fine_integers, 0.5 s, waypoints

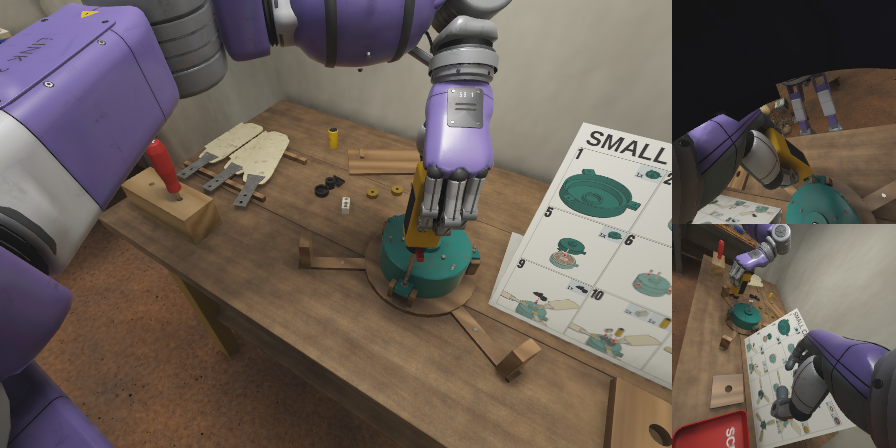R 462 -332 321, 0 0 -100, 61 79 0, 16, tips 17 25 106, 17 69 108, 6 44 74, -10 40 66. L 454 100 221, 0 1 -100, 88 48 0, 36, tips 16 -19 125, 21 -71 126, 3 -71 125, -12 -66 122. Base. Head 32 47. Camera 161 42 491, 58 36 -73, 53 -85 0
46248,-33184,32145,10117,29711,28,1578,1671,2532,10616,1728,6871,10795,632,4350,7405,-986,4047,6601,45413,9986,22058,-16009,-26987,-67,3631,1566,-1949,12461,2076,-7068,12561,317,-7090,12546,-1180,-6635,12183,0,0,0,5636,8194

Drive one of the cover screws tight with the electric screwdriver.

46277,-33180,32165,10118,29714,47,1606,1664,2529,10608,1732,6861,10789,634,4309,7360,-985,4047,6611,45471,9898,21830,-27255,-15574,-210,2115,1566,-4660,11756,2028,-5470,12165,338,-6287,12334,-1184,-6382,12104,18,10,-1,5634,8194
